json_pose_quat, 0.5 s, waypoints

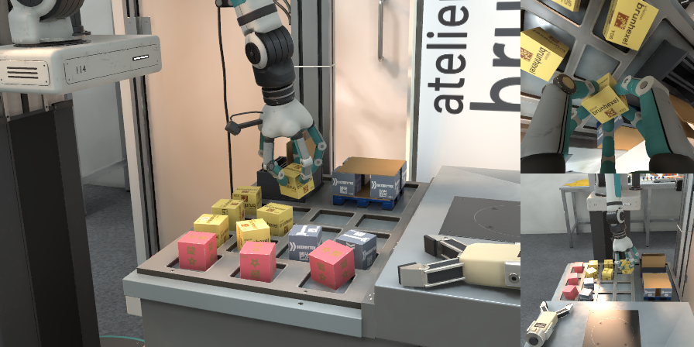R 498 148 89, 9 21 -97, 36 91 23, 46, tips 0 -32 146, 29 -9 146, 15 26 145, -16 26 146, -31 -10 146. Base. Camera 978 -974 446, -43 86 -28, 90 43 -4
{"arm": {"position": [0.498, 0.148, 0.089], "rotation": [0.023, 0.186, 0.976, 0.112], "gripper": 0.046, "thumb": [0.000, -0.032, 0.146], "index": [0.029, -0.009, 0.146], "middle": [0.015, 0.026, 0.145], "ring": [-0.016, 0.026, 0.146], "little": [-0.031, -0.010, 0.146]}, "base": [0.000, 0.000, 0.000]}

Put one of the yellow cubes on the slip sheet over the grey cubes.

{"arm": {"position": [0.556, 0.209, 0.136], "rotation": [0.008, 0.048, 0.998, 0.041], "gripper": 0.032, "thumb": [0.000, -0.024, 0.143], "index": [0.018, -0.006, 0.142], "middle": [0.015, 0.016, 0.142], "ring": [-0.016, 0.016, 0.143], "little": [-0.019, -0.006, 0.142]}}
